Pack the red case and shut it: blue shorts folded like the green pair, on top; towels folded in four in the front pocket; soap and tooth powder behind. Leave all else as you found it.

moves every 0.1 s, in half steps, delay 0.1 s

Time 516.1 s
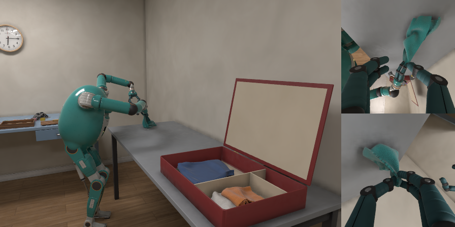C511 R436616847497558582423446535000t500494642i512506644m488506644e426585725 L408600885526579444593494536039t500529645i512472647m488472647e324535894

R500454477491480483500
R498454476491480483500
R500452477491480483500 L500498500
R499452478493480484500
R501454478493480484500
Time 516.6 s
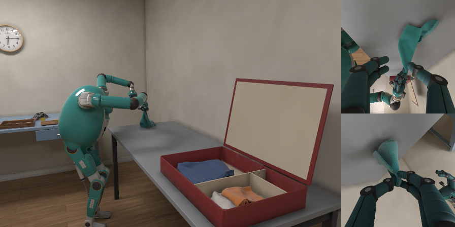C511 R435604841492565576411462523000t500494642i512506644m488506644e429574722 L408600885526579444593494536039t500529645i512472647m488472647e324535894

R502456471493478484500
R503462467495476485500
R504462465495474485500
R503464467495474485500
R504462468496474486500
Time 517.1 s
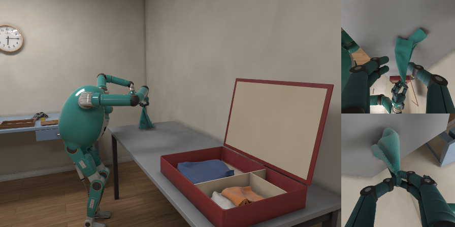C511 R436593832485571569403476504000t500494642i512506644m488506644e430568719 L408600885526579444593494536039t500529645i512472647m488472647e324535894

R504464465495474488500
R504464465494474487500e501468491
R504462465495476485500
R503462467496476486500
R503464467496474486500
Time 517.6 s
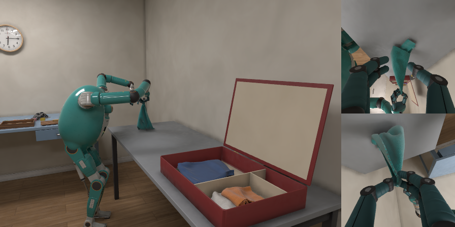C511 R436583822479576562402488481000t500494642i512506644m488506644e430561716 L408600885526579444593494536039t500529645i512472647m488472647e324535894

R504464465495474485500
R504462465494476487500
R503462467494476487500
R502466469495476488500
R502480480498484492500
